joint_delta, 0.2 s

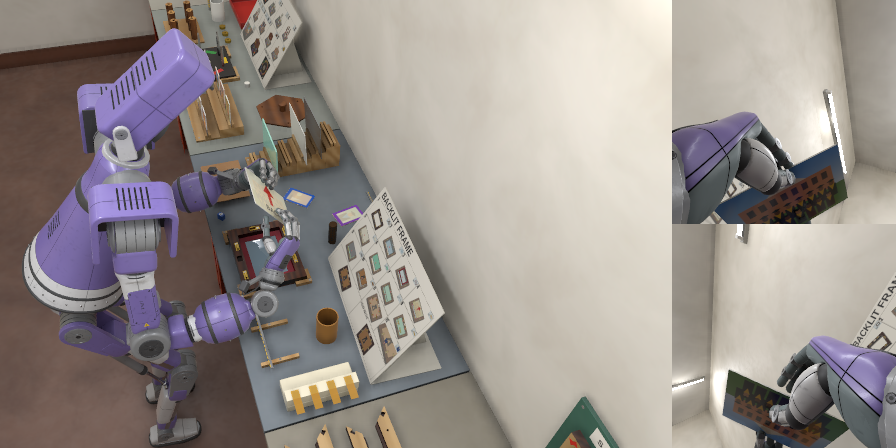R joints 14 11 1 108 142 -56 -36, 392 -84 245, -4 94 35, 82 -17 55, 26, tips 15 26 124, 21 67 125, 4 67 125, -12 68 122. L joints 16 6 -2 110 134 -54 -39, 396 39 255, -3 -96 29, -77 -16 -62, 0, tips 15 -40 124, 22 -52 126, 4 -51 124, -13 -49 121. Torso joints 442. Base. Camera 150 -1142 1388, 25 63 -73, 95 -32 4

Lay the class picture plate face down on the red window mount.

R500500500500499500500494t500505500i500497500m500496500r500496500 Lt500481492i498514494m500502499r501503499 B500500500
